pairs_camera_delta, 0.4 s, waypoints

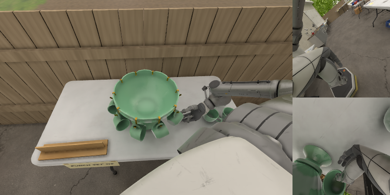R 191 99 746, -96 19 -18, 1 69 72, 31, tips 15 27 134, 26 74 135, 7 74 135, -11 44 71. L -500 175 339, 0 63 77, -28 -74 61, 21, tips 14 -25 134, 16 -76 135, 7 -47 80, -11 -43 71. Base. Head -38 50. Camera 726, 0 -64 -77

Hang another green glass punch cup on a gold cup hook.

R: position x=+39 y=-44 z=+19 rotation rx=+21.2 ry=-9.0 rz=-8.7 grip=-1 thumb thumb_x=+0 thumb_y=+0 thumb_z=+0 index index_x=+0 index_y=+0 index_z=+0 middle middle_x=+0 middle_y=+0 middle_z=+0 ring ring_x=+0 ring_y=+0 ring_z=+0 | L: position x=+0 y=+0 z=+0 grip=-1 thumb thumb_x=+0 thumb_y=+1 thumb_z=+0 index index_x=+0 index_y=+0 index_z=+0 middle middle_x=+0 middle_y=+0 middle_z=+0 ring ring_x=+0 ring_y=+0 ring_z=+0 | base forward=+0 left=+0 turn_left=+0.0
